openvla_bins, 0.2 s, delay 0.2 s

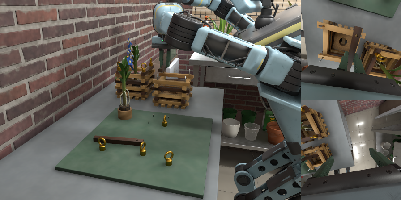R 125 -365 1332, 0 93 36, 29 -35 89, 110. L 64 -158 1118, 0 93 36, -96 -10 26, 17. Base. Camera 433, 0 -93 -36

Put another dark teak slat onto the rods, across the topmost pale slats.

128 128 128 128 128 128 255 122 131 130 128 128 128 0 128 128 128
